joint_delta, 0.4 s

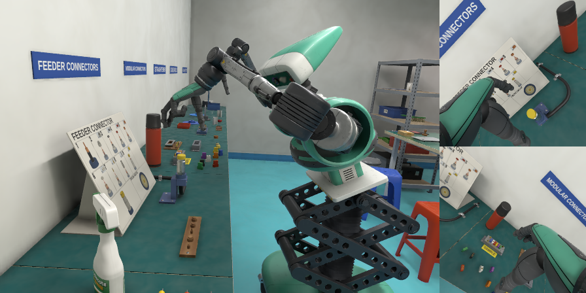R joints 148 81 -72 120 -84 101 -140, 465 -305 989, 0 1 -100, 100 0 0, 96, tips 15 -12 123, 21 106 124, 4 106 125, -13 107 122, -28 104 102. L joints 138 51 -83 114 84 -82 51, 567 112 910, 1 -1 -100, -97 25 -1, 96, tips 15 11 123, 24 -102 125, 7 -105 126, -10 -40 66, -21 -39 59. Torso joints 45. Camera 519 1041 1075, -7 -97 -24, -100 6 5

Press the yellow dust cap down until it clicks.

R501500501500500501500500 L506506509508511489501500t500501500i500496499m500499500r500500500l500500500
